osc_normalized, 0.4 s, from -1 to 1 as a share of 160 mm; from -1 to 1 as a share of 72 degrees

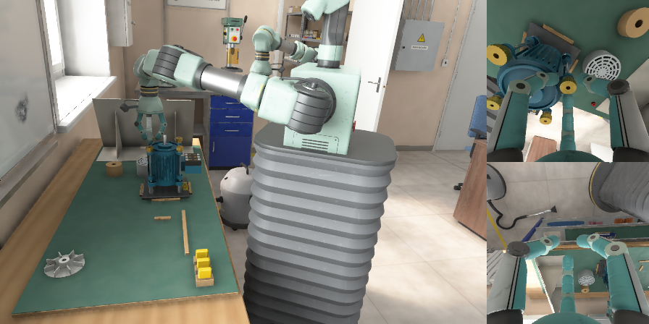R 329 -413 315, 0 1 -100, 5 100 1, 31, tips 0 -23 147, 20 12 146, -20 12 147. L 606 -3 199, 0 0 -100, 100 -4 0, 31, tips 0 24 147, 20 -12 146, -20 -12 146. Base. Camera -54 1015 576, 27 -89 -36, -95 -31 6

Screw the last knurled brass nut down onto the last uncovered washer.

[0.000, 0.000, 0.000, 0.000, 0.000, 0.000, 0.56, 0.000, 0.000, 0.000, 0.000, 0.000, 0.000, 0.000, 0.000, 0.000, 0.000, -0.001, -0.002, 0.001, 0.000, 0.685, 0.56, 0.000, 0.000, 0.000, 0.000, 0.000, 0.000, 0.000, 0.000, 0.000, 0.000, 0.000, 0.000]
